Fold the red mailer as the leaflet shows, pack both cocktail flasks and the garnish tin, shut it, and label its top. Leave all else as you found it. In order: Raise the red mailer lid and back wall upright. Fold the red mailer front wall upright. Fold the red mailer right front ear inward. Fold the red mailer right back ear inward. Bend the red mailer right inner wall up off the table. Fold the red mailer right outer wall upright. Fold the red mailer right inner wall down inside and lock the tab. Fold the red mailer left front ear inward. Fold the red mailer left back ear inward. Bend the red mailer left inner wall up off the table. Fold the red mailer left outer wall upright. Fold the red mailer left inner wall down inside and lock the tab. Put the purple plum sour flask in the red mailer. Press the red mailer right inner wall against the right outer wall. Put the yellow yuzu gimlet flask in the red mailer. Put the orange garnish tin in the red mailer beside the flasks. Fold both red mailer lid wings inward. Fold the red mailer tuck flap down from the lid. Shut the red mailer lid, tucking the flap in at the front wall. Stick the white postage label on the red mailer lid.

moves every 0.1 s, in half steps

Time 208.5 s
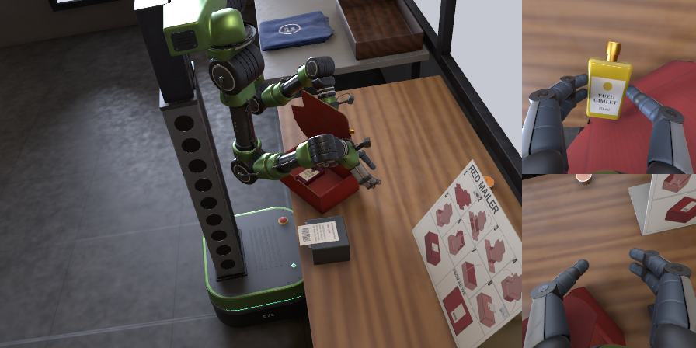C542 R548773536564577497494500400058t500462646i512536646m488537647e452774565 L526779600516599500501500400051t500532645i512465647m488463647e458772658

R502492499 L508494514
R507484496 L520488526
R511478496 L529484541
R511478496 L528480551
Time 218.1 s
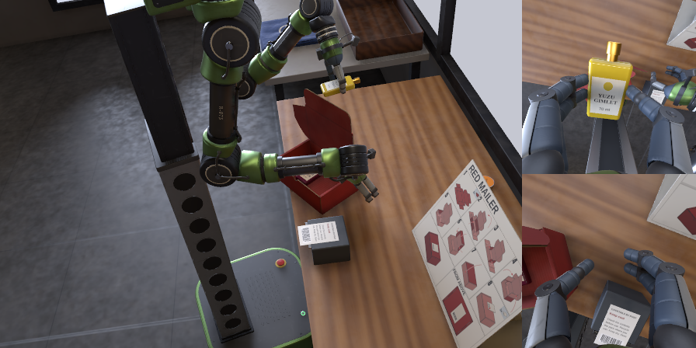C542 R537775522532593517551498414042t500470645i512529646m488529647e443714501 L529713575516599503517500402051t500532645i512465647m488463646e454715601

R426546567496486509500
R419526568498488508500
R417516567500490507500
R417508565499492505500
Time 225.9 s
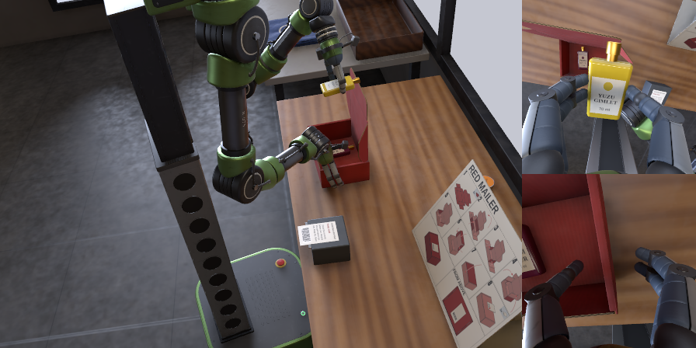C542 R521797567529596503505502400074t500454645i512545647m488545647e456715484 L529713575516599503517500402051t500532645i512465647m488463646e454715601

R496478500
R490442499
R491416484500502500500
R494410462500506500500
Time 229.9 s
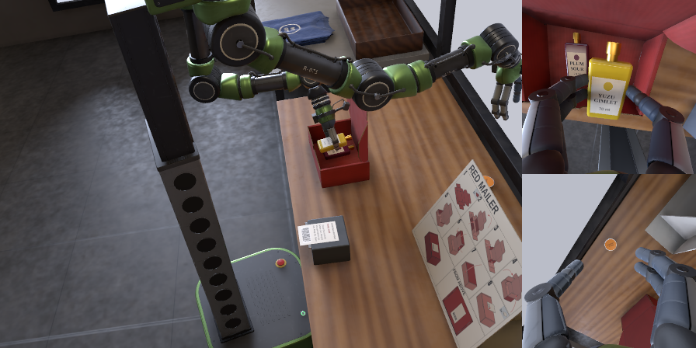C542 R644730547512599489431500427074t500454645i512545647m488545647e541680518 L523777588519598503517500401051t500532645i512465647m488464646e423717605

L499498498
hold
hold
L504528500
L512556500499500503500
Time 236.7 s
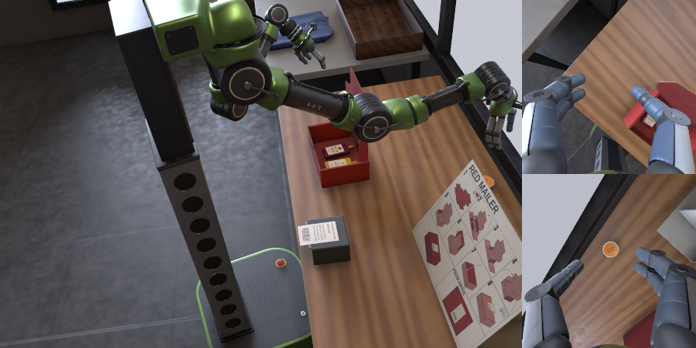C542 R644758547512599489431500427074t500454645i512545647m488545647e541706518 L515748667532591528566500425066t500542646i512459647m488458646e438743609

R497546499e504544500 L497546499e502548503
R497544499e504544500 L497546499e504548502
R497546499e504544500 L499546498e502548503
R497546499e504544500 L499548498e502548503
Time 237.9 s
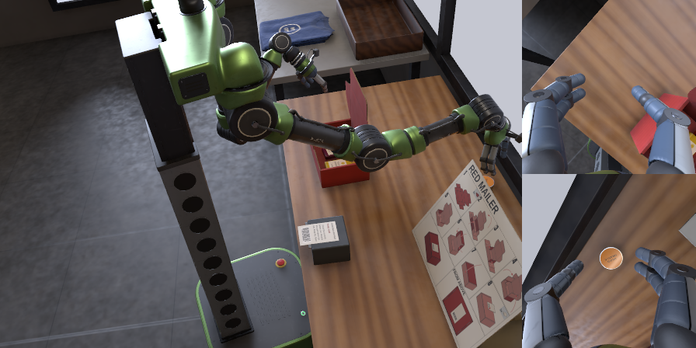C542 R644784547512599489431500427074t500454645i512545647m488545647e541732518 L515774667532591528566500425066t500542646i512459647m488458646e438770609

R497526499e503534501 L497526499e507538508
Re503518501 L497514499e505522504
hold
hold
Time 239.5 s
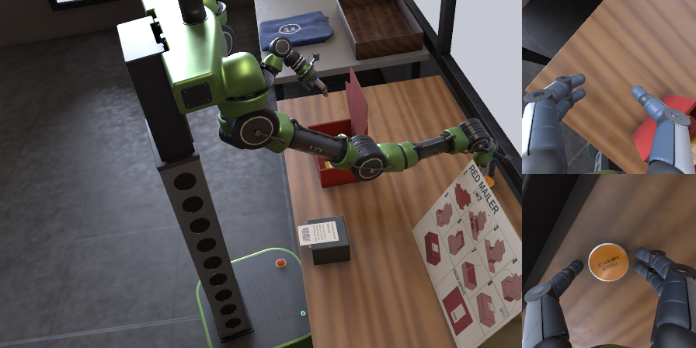C542 R639806550511599489431500427074t500454645i512545647m488545647e538740520 L515778668532591528566500425066t500542646i512459647m488458646e439774610

hold
hold
hold
Rt500506500i500495500m500495500
hold
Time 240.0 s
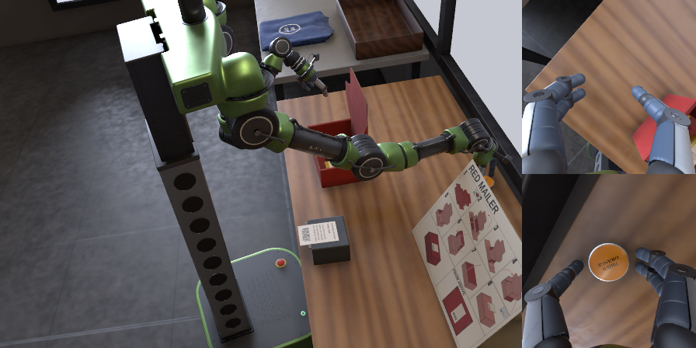C542 R639806550511599489431499427073t500455645i512544647m488545647e538740520 L515778668532591528566500425066t500542646i512459647m488458646e439774610

Ri500495500
Rt500505500i500495500m500495500
Rt500505500i500495500m500495500
Rt500505500i500495500m500499500
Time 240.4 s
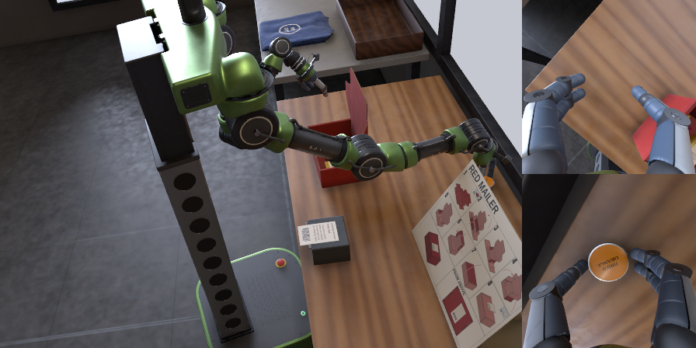C542 R639806550510599489431499427061t500463645i512537647m488544646e538740520 L515778668532591528566500425066t500542646i512459647m488458646e439774610

Rt500505500i500495500
Rt500505500i500495500
Rt500500501i500499500
Rt500505499i500496499m500494500
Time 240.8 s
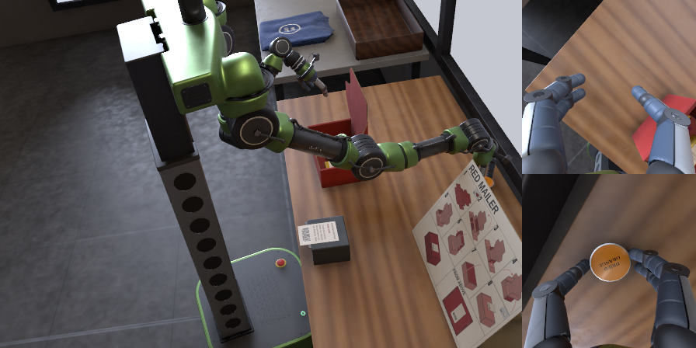C542 R639806550511599489431499427058t500465646i512535647m488545646e538740520 L515778668532591528566500425066t500542646i512459647m488458646e439774610

Rt500511498i500491499m500489500
Rt500516496i500487498m500486499
Rt500514497
Rt500515496i500481496m500491499
Rm500493500
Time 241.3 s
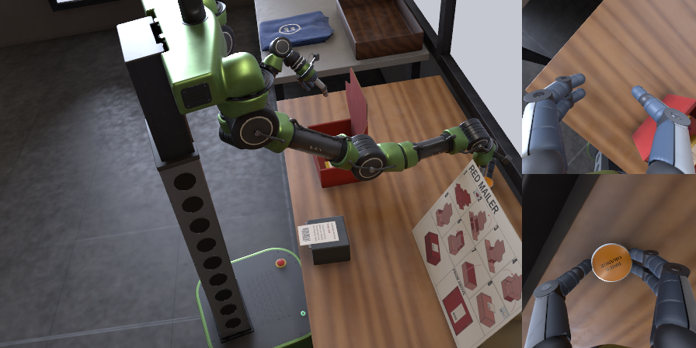C542 R639806550511599489431499427050t500469645i512536647m488537646e538740520 L515778668532591528566500425066t500542646i512459647m488458646e439774610

hold
hold
hold
R497488499
R495466499
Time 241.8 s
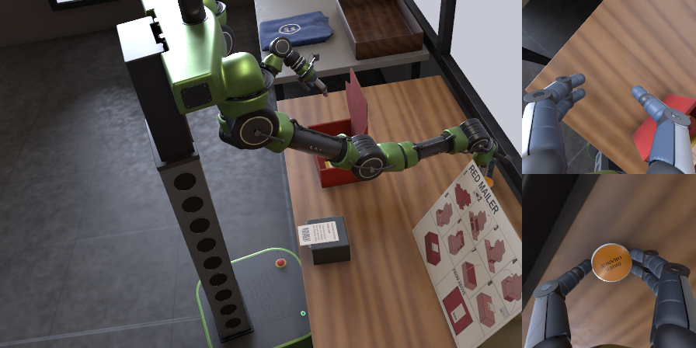C542 R639806550511599489431499427050t500469645i512536647m488537646e538740520 L515778668532591528566500425066t500542646i512459647m488458646e439774610

R486434499
R465408500499494498500
R441398495499486498500
R416408487499474498500
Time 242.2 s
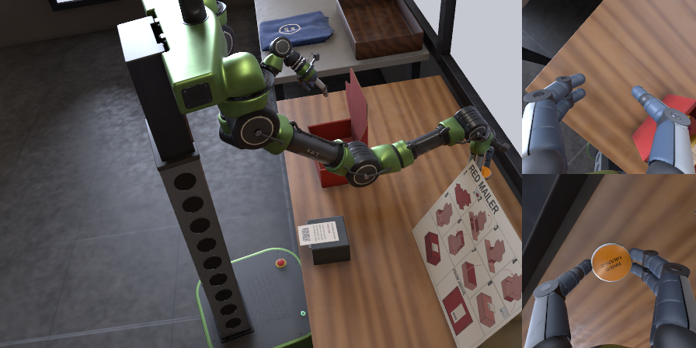C542 R634792550512599490434500425050t500469645i512536647m488537646e533746519 L515778668532591528566500425066t500542646i512459647m488458646e439775610

R402420479499466498500
R393428475500462500500
R392430473500462500500
R390430474497462499500
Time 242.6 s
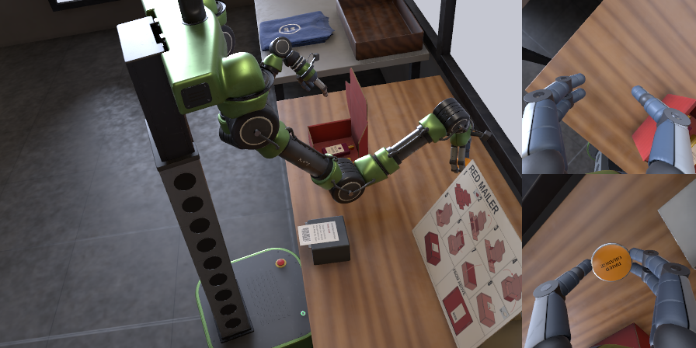C542 R616778547516598493452501413050t500469645i512536647m488537646e522757514 L515778668532591528566500425066t500542646i512459647m488458646e439774610

R390430474497460499500
R391430476497460499500
R413444479498468501500
R448466486
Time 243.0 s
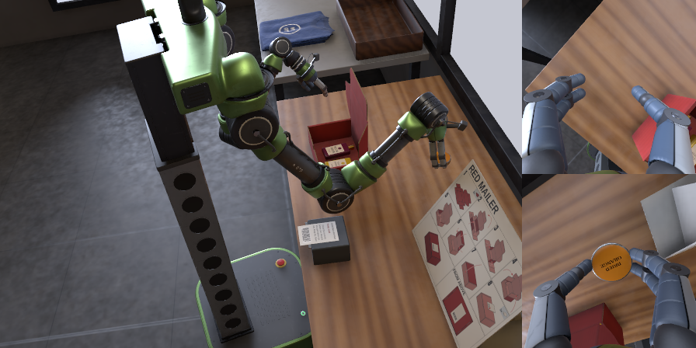C542 R598766543519598495473500404050t500469645i512536647m488537646e514762511 L515778668532591528566500425066t500542646i512459647m488458646e439774610

R480486493499492503500
hold
hold
hold
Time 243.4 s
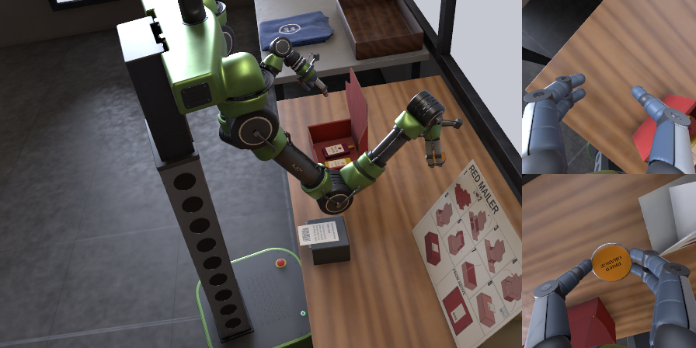C542 R595765542518598495476500403050t500469645i512536647m488537646e514762511 L515778668532591528566500425066t500542646i512459647m488458646e439774610

R497496499 L497496499
R497486499e500486500 L497486499e500486500
R499470498e500470500 L499470498e500470500
R499452498e502454499 L499452498e501456502
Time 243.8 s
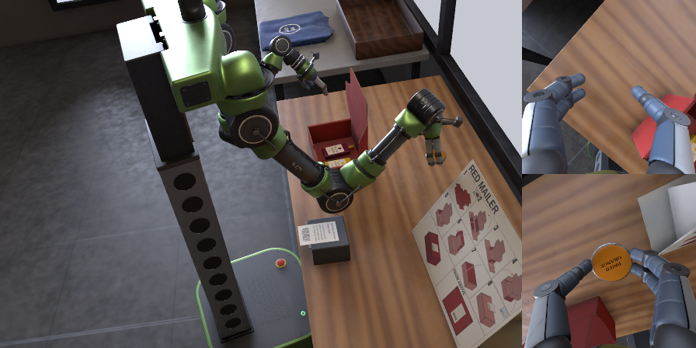C542 R595762542518598495476500403050t500469645i512536647m488537646e514760511 L515775668532591528566500425066t500542646i512459647m488458646e439772610

R499440498e505448501 L497440499e505450504
R497438499e505446501 L497438499e506448506
R497442499e503446501 L497442499e505448504
R497448499e500448500 L499448498e501448502
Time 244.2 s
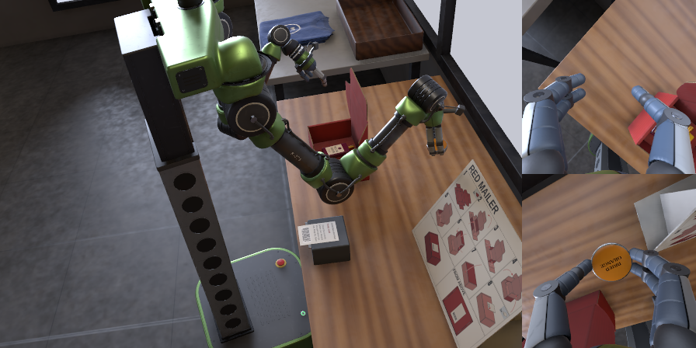C542 R595752542518598495476500403050t500469645i512536647m488537646e515750511 L515765668532591528566500425066t500542646i512459647m488458646e439763611

R499448498e500448500 L499448498e501448502
R499448498e500448500 L499446498e501448502
R499448498e500448500 L497448499e501448502
R497448499e500448500 L497448499e501448502
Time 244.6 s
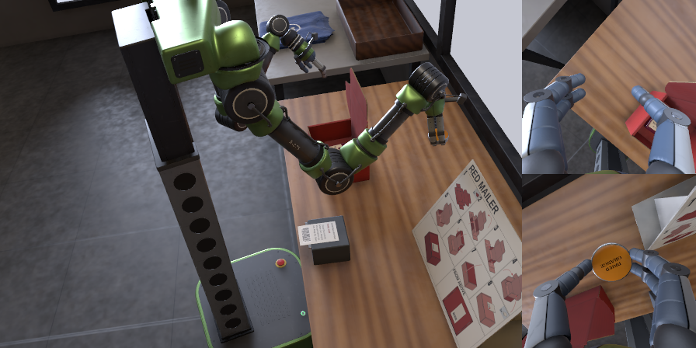C542 R595742542518598495476500403050t500469645i512536647m488537646e515741511 L515755667532591528566500425066t500542646i512459647m488458646e439754611

R497450499e500450500 L497450499e500450500
R497458499e495454499 L499458498e498450497
R497472499e495466499 L499472498e497462495
hold
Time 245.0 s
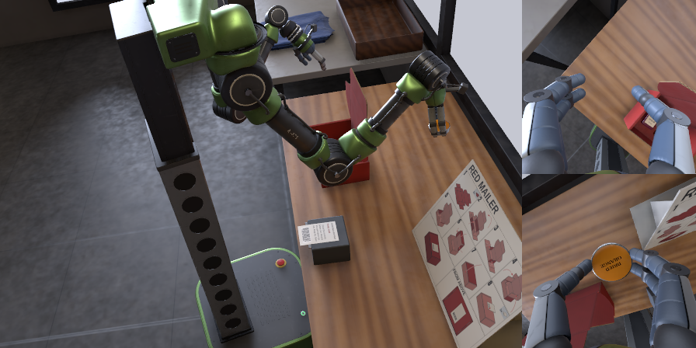C542 R595735542518598495476500403050t500469645i512536647m488537646e514733511 L515748667532591528566500425066t500542646i512459647m488458646e439745610

L497496499
hold
hold
hold
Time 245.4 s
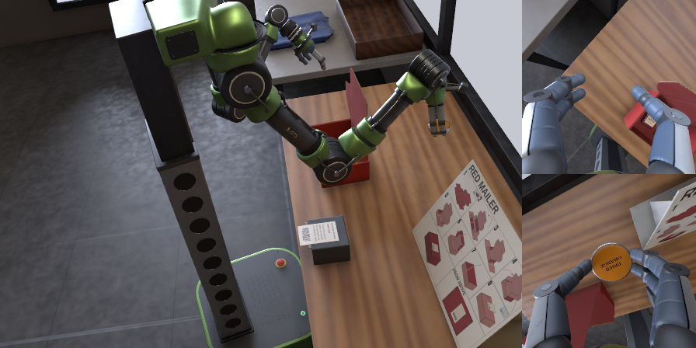C542 R595735542518598495476500403050t500469645i512536647m488537646e514732511 L515748668532591528566500425066t500542646i512459647m488458646e439745610

hold
B499502499
R499498498 B494507495
Rt500514497i500481496 B488516490
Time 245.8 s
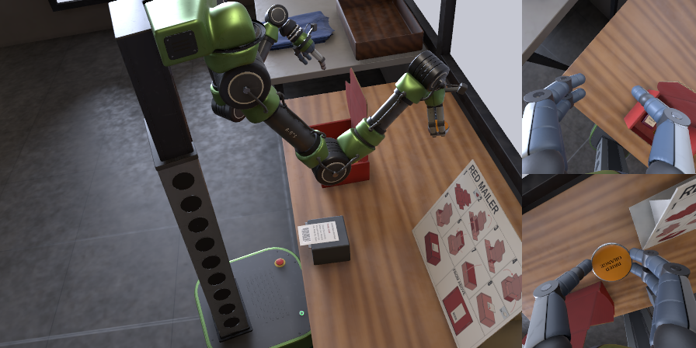C542 R594735541518598495475500403050t500469645i512536647m488537646e513732511 L514748668532591528565500424066t500542646i512459647m488458646e438745611

B481524485
B476532481
B471538478
B467544474
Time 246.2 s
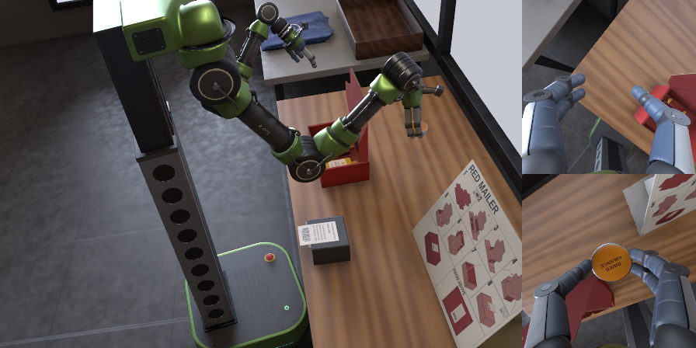C542 R577735542518598494470500405050t500469645i512536647m488537646e497732516 L506747673534591525561500420066t500542646i512459647m488458646e428745620

B464548471
B462551469
B461553468
L498500501 B461554468
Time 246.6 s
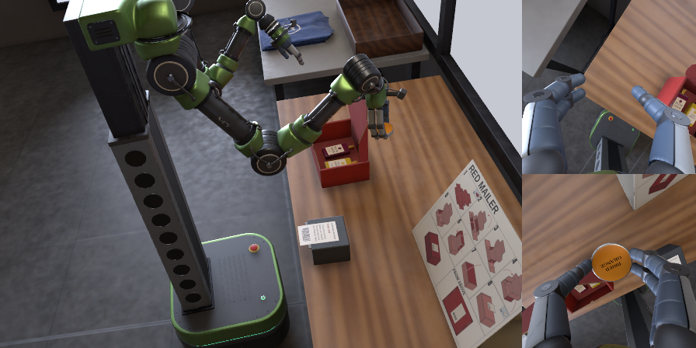C542 R553735545517598493460500408050t500469645i512536647m488537646e472732527 L495747683536591522552500415066t500542646i512459647m488458646e412745637

B461552469
B463549470
B466546472
B469542475
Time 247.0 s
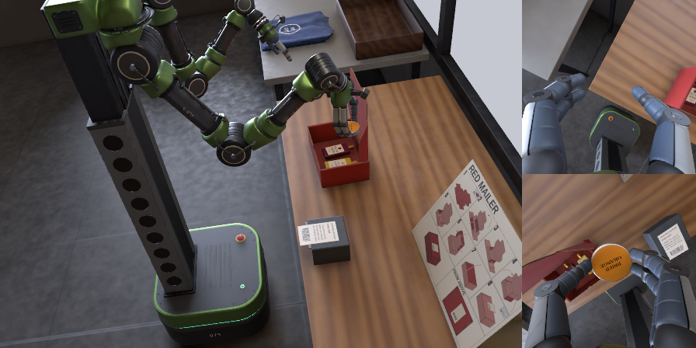C542 R531734551516598491452500412050t500469645i512536647m488537646e448732540 L485748693538591519545500411066t500542646i512459647m488458646e399745655

B473535479
B479528483
B485520488
B491512492
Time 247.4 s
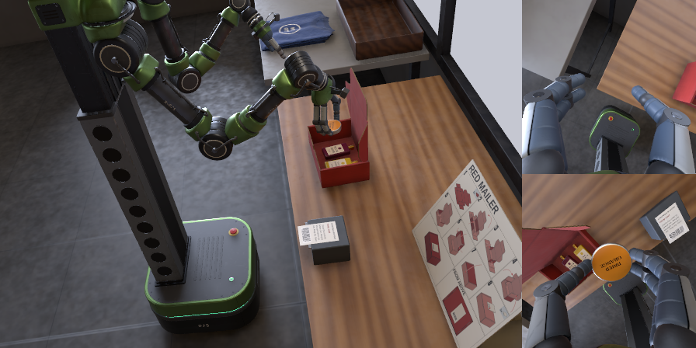C542 R520734555516598490448500414050t500469645i512536647m488537646e434732548 L480748699539591517540499409066t500542646i512459647m488458646e392745666

hold
hold
hold
hold
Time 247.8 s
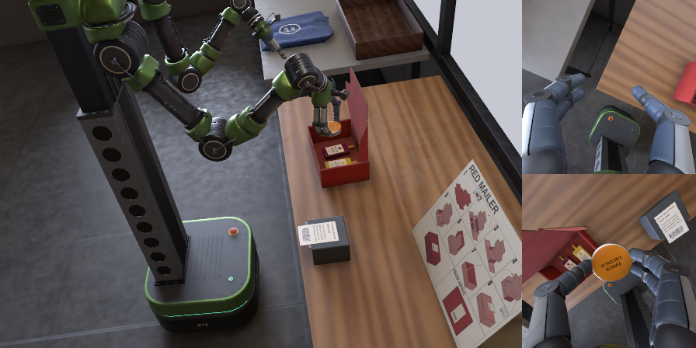C542 R520735553516598490448500415050t500469645i512536647m488537646e433732549 L481748698539591517540500408066t500542646i512459647m488458646e391745667

hold
hold
hold
hold
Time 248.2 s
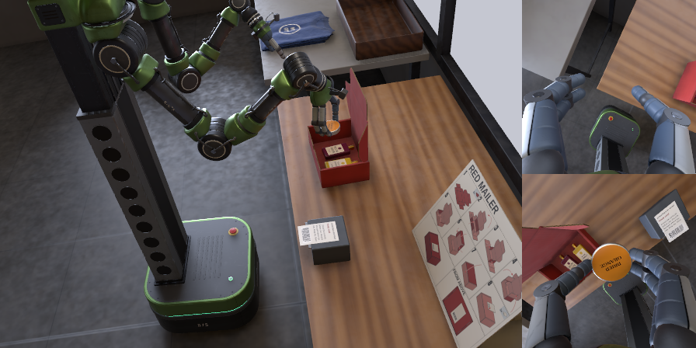C542 R519734554516598490448500415050t500469645i512536647m488537646e433732549 L481748698539591517540500408066t500542646i512459647m488458646e391745666

hold
R494530534500486500500
R489558569500470500500
R484580595500460500500
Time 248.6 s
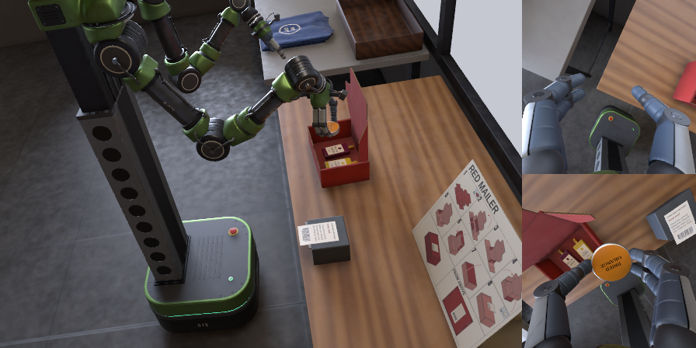C542 R519741561516598492458499409050t500469645i512536647m488537646e431733551 L481748698539591517540500408066t500542646i512459647m488458646e391745667

R484584600500458500500
R485584597502458499500
R490584594502458499500
R495586586502460499500
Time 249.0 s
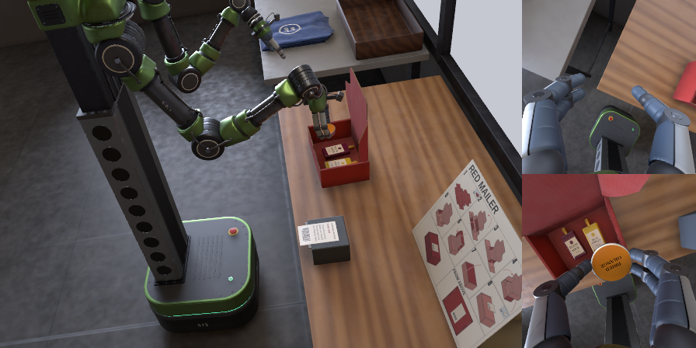C542 R517757579518598496483500401050t500469645i512536647m488537646e425736556 L481748698539591517540500408066t500542646i512459647m488458646e391745667

R504584581502464499500
R511584575502470499500
R517582569502472499500
R522582561500474500500
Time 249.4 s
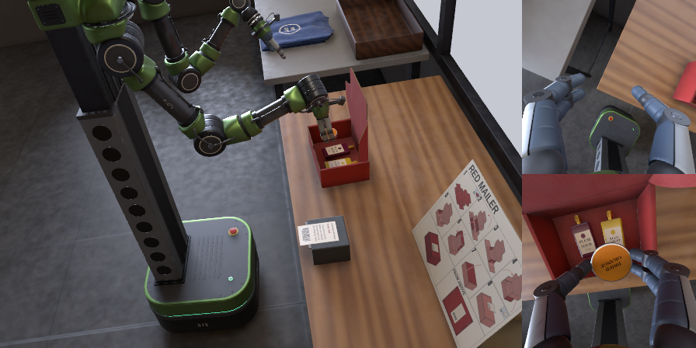C542 R520772593519598500502500400050t500469645i512536647m488537646e426736559 L481748698539591517540500408066t500542646i512459647m488458646e391745667

R522576557500476500500
R515552538502484499500
R506524518
hold
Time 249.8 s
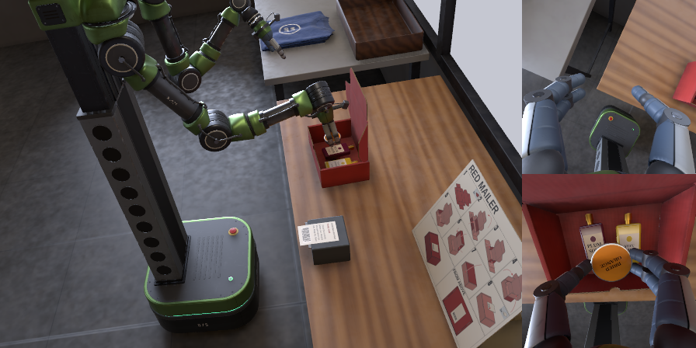C542 R522781599518598502511500401050t500469645i512536647m488537646e430733562 L481748698539591517540500408066t500542646i512459647m488458646e391745667

hold
hold
R508524498499500503500
R519552496499500505500
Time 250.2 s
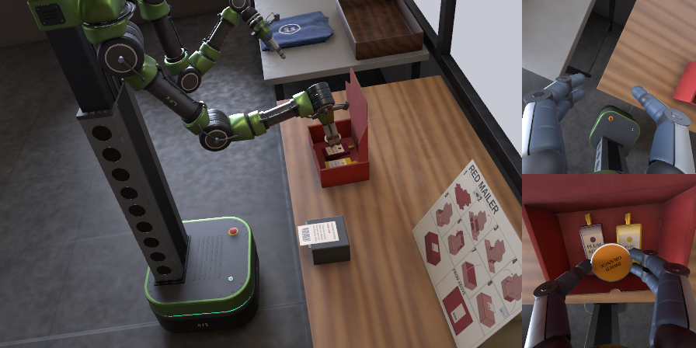C542 R523782599518598502511500401050t500469645i512536647m488537646e430733562 L481748698539591517540500408066t500542646i512459647m488458646e391745667

R519570496
R514572496499500503500
R506560499
R502544499t500513498m500493499
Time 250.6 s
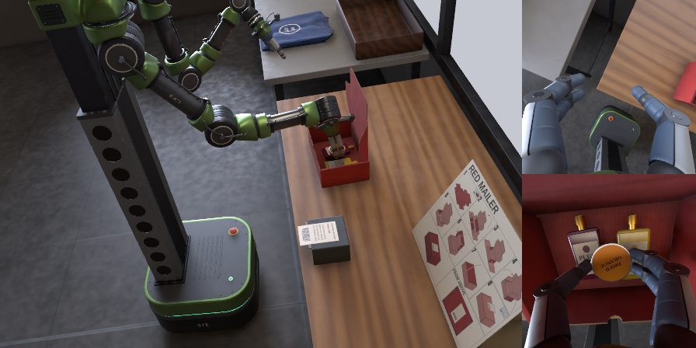C542 R526796599515599502511500401050t500469645i512536647m488537646e435730563 L481748698539591517540500408066t500542646i512459647m488458646e391745667

R499532498
R497526499
R499516498
hold
